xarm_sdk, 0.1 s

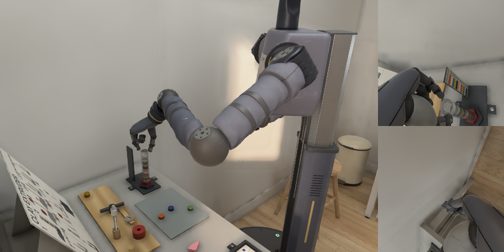R 272 -201 96, 94 32 11, 20 -25 -95, 96, tips 15 -12 123, 21 106 124, 4 106 125, -13 107 122, -28 104 102. L 532 116 170, 0 0 -100, -99 17 0, 17, tips 15 -24 124, 15 -70 126, 6 -42 69, -10 -41 61, -22 -40 56. Base. Camera 279 1027 638, 9 -92 -38, -100 -10 0
right.set_servo_cartesian([272.2, -201.3, 95.5, -83.1, -17.2, -73.5])
right.set_gripper_position(850)
right.move_thumb(15.0, -12.0, 123.1)
right.move_index(21.1, 105.7, 124.2)
right.move_middle(4.0, 106.3, 125.3)
right.move_ring(-12.5, 106.7, 121.6)
right.move_little(-28.1, 104.4, 102.2)
left.set_servo_cartesian([531.6, 115.8, 170.4, -179.9, 0.1, -99.5])
left.set_gripper_position(151)
left.move_thumb(14.7, -23.9, 124.3)
left.move_index(15.4, -69.6, 125.8)
left.move_middle(6.4, -42.4, 69.1)
left.move_ring(-10.2, -41.1, 61.3)
left.move_little(-22.0, -39.7, 55.8)
base.move(0.0, 0.0, 0.0)

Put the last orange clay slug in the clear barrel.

right.set_servo_cartesian([272.1, -201.3, 95.5, -83.1, -17.2, -73.5])
right.move_thumb(14.9, -12.0, 123.1)
left.set_servo_cartesian([531.4, 116.3, 180.8, -179.9, 0.1, -99.5])
left.set_gripper_position(161)
left.move_thumb(14.9, -23.5, 124.3)
left.move_index(15.3, -68.8, 125.7)
left.move_middle(6.4, -43.7, 73.5)
left.move_ring(-10.2, -41.1, 62.7)
left.move_little(-21.4, -39.8, 57.2)
base.move(-0.3, 0.0, 0.0)
